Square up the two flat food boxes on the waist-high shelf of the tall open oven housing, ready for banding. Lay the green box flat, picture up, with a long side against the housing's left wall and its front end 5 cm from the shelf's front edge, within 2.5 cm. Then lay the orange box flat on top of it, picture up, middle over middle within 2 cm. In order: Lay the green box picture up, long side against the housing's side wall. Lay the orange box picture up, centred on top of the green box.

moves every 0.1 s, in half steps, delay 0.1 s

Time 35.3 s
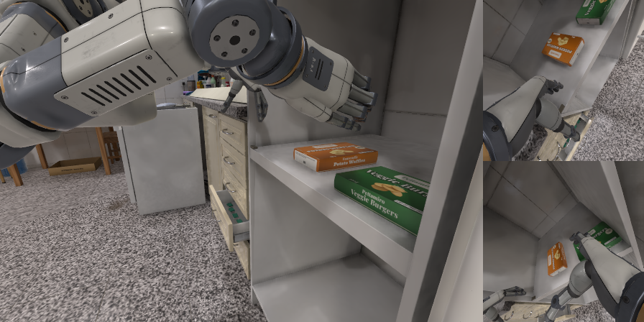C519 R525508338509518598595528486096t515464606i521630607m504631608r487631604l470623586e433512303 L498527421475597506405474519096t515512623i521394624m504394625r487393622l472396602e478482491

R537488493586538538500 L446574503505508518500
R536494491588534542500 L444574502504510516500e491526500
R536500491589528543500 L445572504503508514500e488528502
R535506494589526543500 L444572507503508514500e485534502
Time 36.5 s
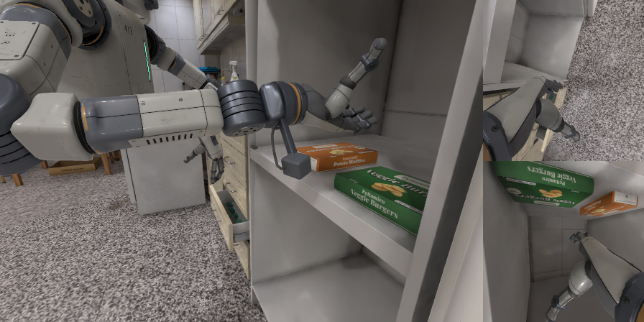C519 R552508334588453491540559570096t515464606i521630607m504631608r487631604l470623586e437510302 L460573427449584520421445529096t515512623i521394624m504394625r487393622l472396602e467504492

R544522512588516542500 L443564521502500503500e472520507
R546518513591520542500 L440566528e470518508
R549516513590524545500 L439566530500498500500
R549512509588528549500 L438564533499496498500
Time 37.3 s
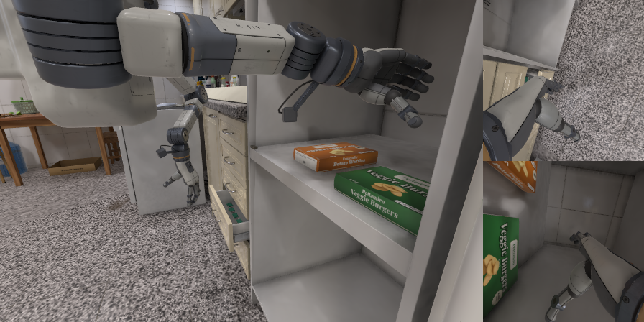C519 R571518334571555456562481576096t515464606i521630607m504631608r487631604l470623586e463492305 L435599439448584518421445526096t515512623i521394624m504394625r487393622l472396602e451513496

R504496491572540562500 L452540541498490488500
R487494498564536560500 L461530536498492488500
R477494504555528556500 L468524532498492488500
R473494506542518545500 L475520526497492490500
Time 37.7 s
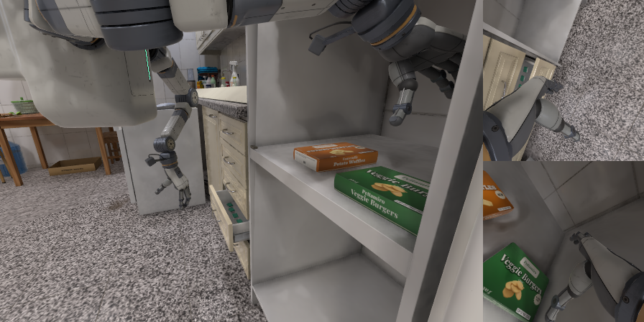C519 R571518332525595481590485541096t515464606i521630607m504631608r487631604l470623586e473484312 L424608447455588512414453522096t515512623i521394624m504394625r487393622l472396602e440513500

R477494508530510532500 L483514519498494492500
R487496505516506516500 L490506510
hold
R500500500
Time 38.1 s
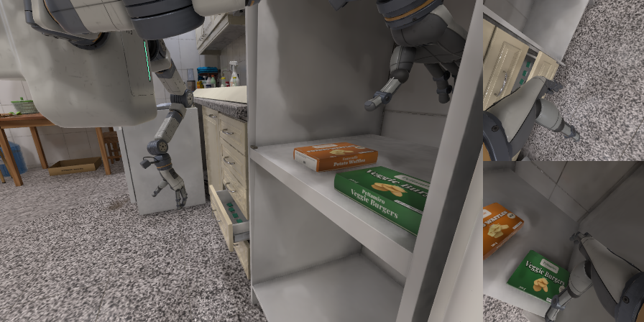C519 R565518335499600503595500530096t515464606i521630607m504631608r487631604l470623586e477480317 L420612451459591508411458518096t515512623i521394624m504394625r487393622l472396602e436513501

R500500500498500501500
hold
hold
L500502500
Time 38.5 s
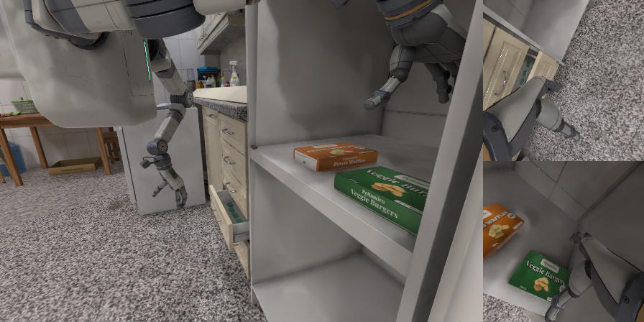C519 R565517335499600503595500530096t515464606i521630607m504631608r487631604l470623586e478480317 L420612451459591509411458518096t515512623i521394624m504394625r487393622l472396602e436513501

R500508500e499508498 L500510500e506508499
R500524500e499524498 L500522500e506522499
R500540500e499538498 L502536499e502536499
R500550500e499546498 L500548500e499546498
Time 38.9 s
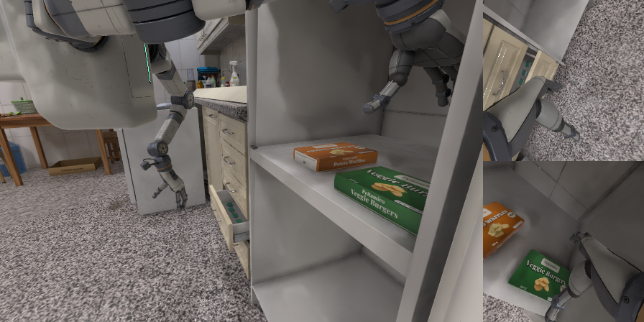C519 R565520335499600503595500530096t515464606i521630607m504631608r487631604l470623586e478482317 L420614451459591509411458518096t515512623i521394624m504394625r487393622l472396602e436516500

R500552500e499548498 L500554500e500548496
R500546500e500546500 L500548500e499544498
R500540500e500542500 L500540500e500540500
R500540500e500540500 L500538500e501540502
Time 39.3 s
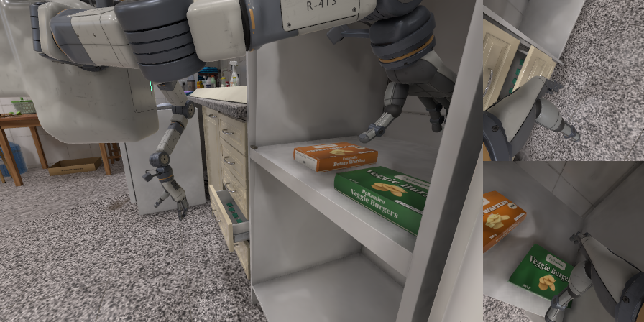C519 R565531335499600503595500530096t515464606i521630607m504631608r487631604l470623586e477492317 L420625451459591509411458518096t515512623i521394624m504394625r487393622l472396602e436526499

R500542500e500542500 L500542500e500542500
R500538500e500540500 L500540500e500540500
R500530500e500534500 L500530500e500534504
Re502522499 L500514500e501520506
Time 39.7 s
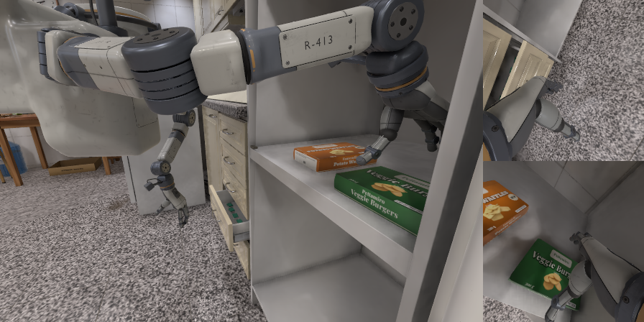C519 R565540335499600503595500530096t515464606i521630607m504631608r487631604l470623586e477501317 L420634451459591509411458518096t515512623i521394624m504394625r487393622l472396602e436535499

R500502500
hold
R500502500
hold
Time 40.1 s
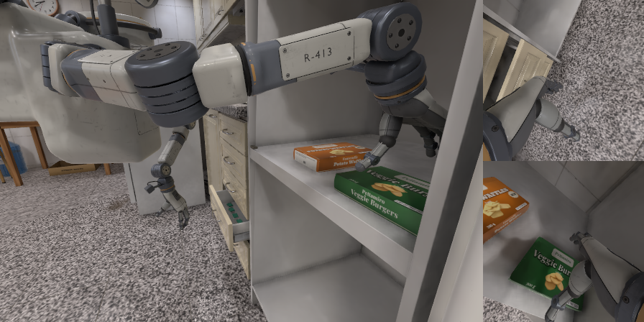C519 R565541335499600503595500530096t515464606i521630607m504631608r487631604l470623586e478504317 L420635451459591509411458518096t515512623i521394624m504394625r487393622l472396602e436537500

R500502500t500503503i500497503m500496503r500496503l501497503
R500512500t500505505i500495504m500494504r500495505
R500524500i500496504m500495504
R500536500t500503503i500497503r500497503
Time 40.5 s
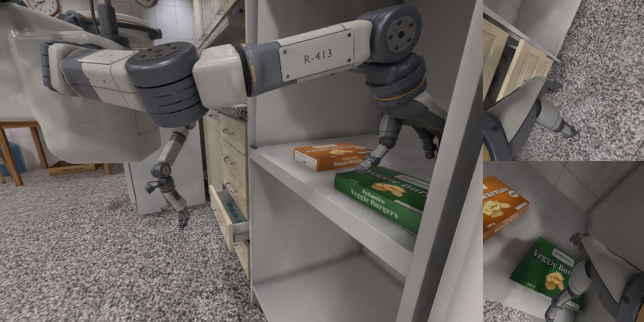C519 R565542335499600503595500530096t515465607i521628608m504628610r487629606l471620589e478504317 L420636451459591509411458518096t515512623i521394624m504394625r487393622l472396602e436537500

R500542500502500499500t500503501i500498501m500499500
R500538500t500499499i500499501m500499501
R500528500t500502501i500498501
R500516500t500509506i500494504m500497502
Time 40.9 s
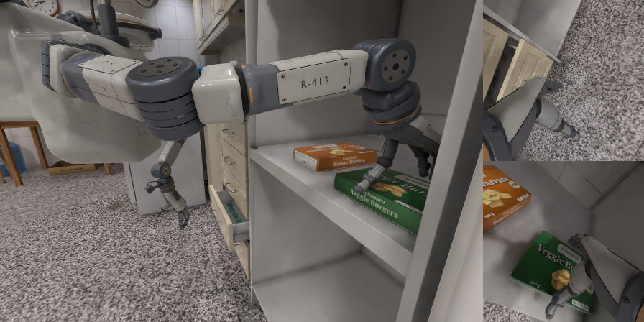C519 R565550335499600504595500530096t515469611i521624612m504624613r487625610l471618592e477508317 L420636451459591509411458518096t515512623i521394624m504394625r487393622l472396602e436537500

Rt500499500i500500501m500500501
Rt500499500i500499500m500499500r500498502l500501500
Rt500496498i500503498m500501499r500500499l500503497
Rt500500501i500496503m500497503r500496503l501496504
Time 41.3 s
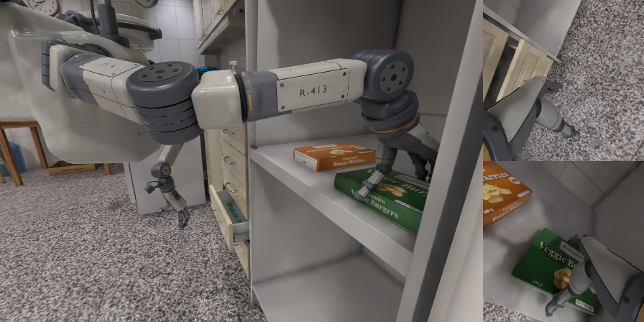C519 R565553335499600504595500530096t515471613i521622614m504623614r487624610l471618592e477509317 L420636451459591509411458518096t515512623i521394624m504394625r487393622l472396602e436537500

Rt500504503i500497503m500496504r500495504l501496504
Ri500495504m500495504l500495504
Rt500504502i500499500m500494504r500494504l500495504
Rt500503502m500495504r500494504l500495504
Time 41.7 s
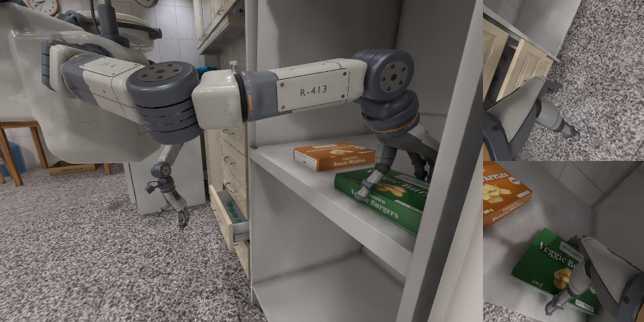C519 R565552335499600504595500530096t515473615i521620616m504620617r488620614l472615594e477509317 L420636451459591509411458518096t515512623i521394624m504394625r487393622l472396602e436537500

Rm500495503r500494504l500494504
Ri500499501m500499500r500499500l500499501
Rt500505501i500497502m500499499r500497501
Rt500510503i500494503m500498500
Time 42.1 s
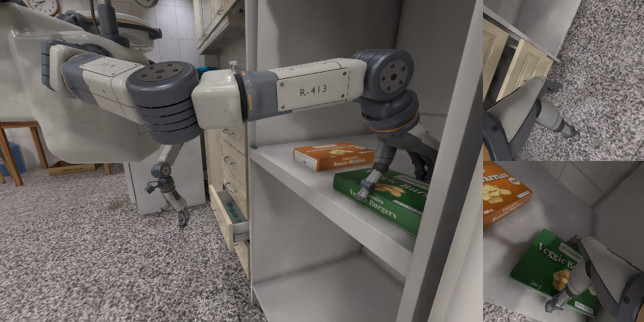C519 R565552335499600504595500530096t515475616i521619615m504615621r487615617l472608599e477509317 L420636451459591509411458518096t515512623i521394624m504394625r487393622l472396602e436537500

Rt500510503i500494502m500496500r500498501
Rt499509503i500493503m500493502r500497501l500497502
Rt499509503
hold
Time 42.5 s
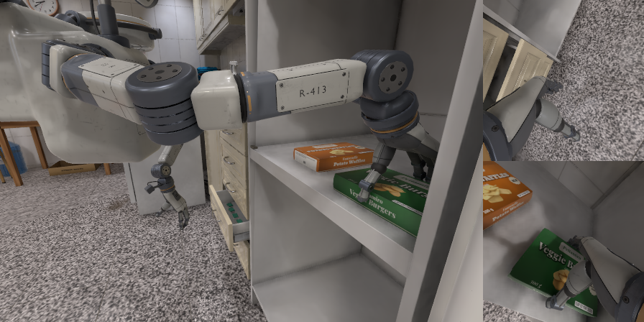C519 R565553335499600504595499530096t516480618i521616617m504615620r487615617l472609599e476510317 L420636451459591509411458518096t515512623i521394624m504394625r487393622l472396602e436537500

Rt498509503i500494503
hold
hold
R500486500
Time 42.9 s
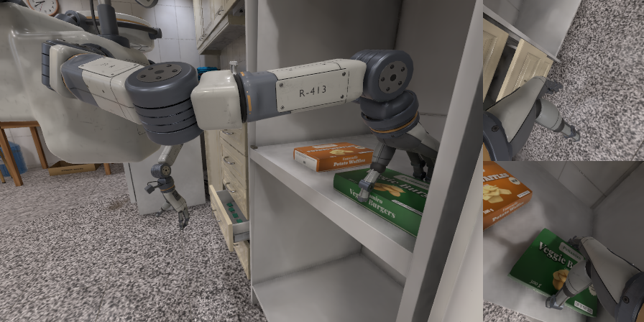C519 R565552335499600504595499530096t516481618i521616618m504614620r487615617l472608600e476509317 L420636451459591509411458518096t515512623i521394624m504394625r487393622l472396602e436537500

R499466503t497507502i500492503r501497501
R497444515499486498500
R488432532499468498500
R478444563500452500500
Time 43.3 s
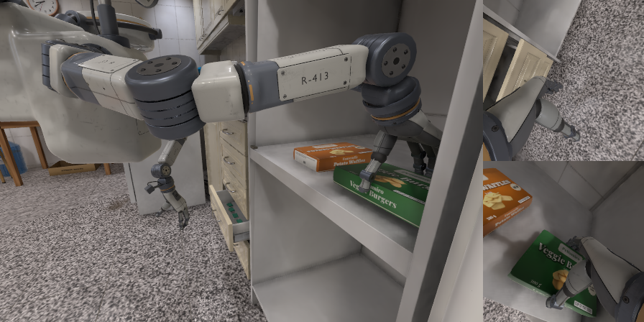C519 R564547336499600503594500533096t515481618i521615618m504614621r488615617l472607600e477507317 L420636451459591509411458518096t515512623i521394624m504394625r487393622l472396602e436537500

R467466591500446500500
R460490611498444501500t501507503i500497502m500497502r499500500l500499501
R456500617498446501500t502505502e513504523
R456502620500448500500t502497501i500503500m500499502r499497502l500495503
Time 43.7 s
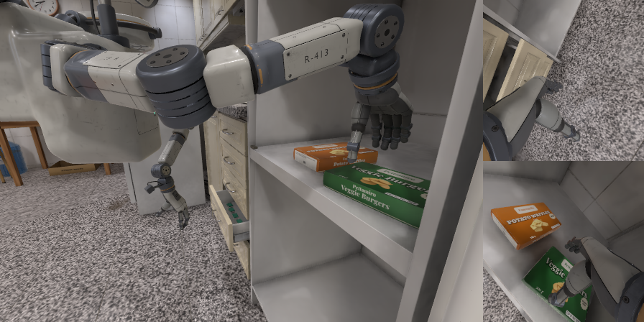C519 R558538354498600503575500566096t513488621i521608621m504609622r488612618l472607600e480505321 L420636451459591509411458518096t515512623i521394624m504394625r487393622l472396602e436537500

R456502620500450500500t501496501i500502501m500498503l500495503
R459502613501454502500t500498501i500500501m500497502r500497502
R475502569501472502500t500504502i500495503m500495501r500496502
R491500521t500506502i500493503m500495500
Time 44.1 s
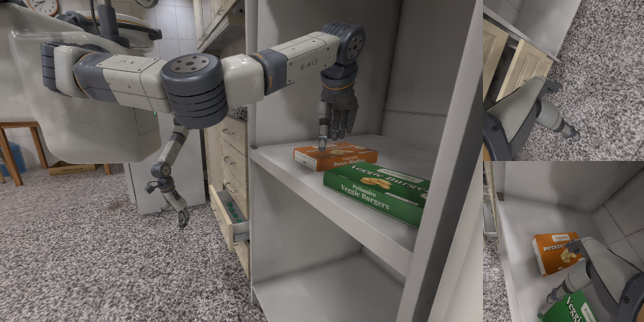C519 R549538379497600501545500589096t515486622i521610622m504607625r487610620l472602603e484506329 L420636451459591509411458518096t515512623i521394624m504394625r487393622l472396602e436538500

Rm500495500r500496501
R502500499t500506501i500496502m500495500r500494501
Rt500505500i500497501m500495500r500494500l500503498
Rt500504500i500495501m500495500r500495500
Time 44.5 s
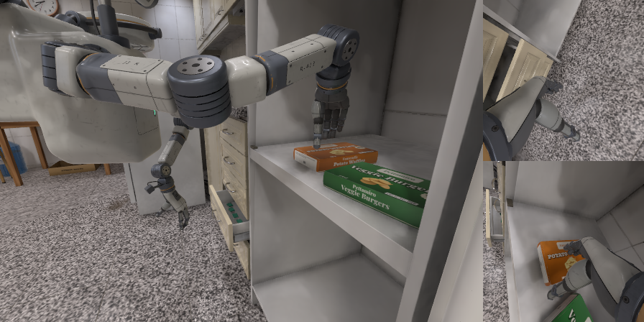C519 R548538382497600502541500591094t515493625i521604625m504600625r487604622l472602604e484506330 L420636451459591509411458518096t515512623i521394624m504394625r487393622l472396602e436538500

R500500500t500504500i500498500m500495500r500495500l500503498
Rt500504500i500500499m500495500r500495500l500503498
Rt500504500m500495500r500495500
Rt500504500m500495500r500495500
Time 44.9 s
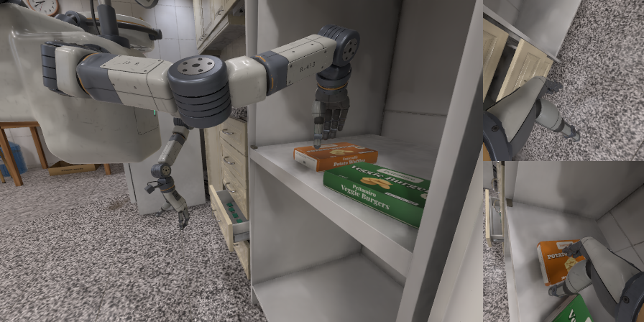C519 R548538382497600502542500591081t515499625i520596627m504593625r487597622l472606601e484507330 L420636451459591509411458518096t515512623i521394624m504394625r487393622l472396602e436538500

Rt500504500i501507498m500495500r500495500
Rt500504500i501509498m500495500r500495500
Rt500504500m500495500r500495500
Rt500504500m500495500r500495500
